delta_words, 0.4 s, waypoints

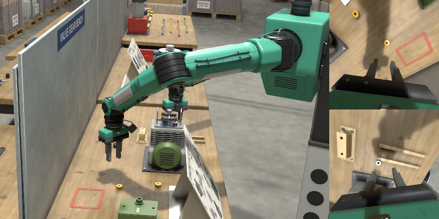R 92 835 2143, 0 100 0, 92 0 39, 45. L -149 811 1700, 1 100 1, -73 1 -69, 35. Base. Camera 933, 2 34 94, 100 -6 0

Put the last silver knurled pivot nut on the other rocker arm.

R left 21 down 25 near 19 cw 26 L left 33 down 48 near 43 ccw 39
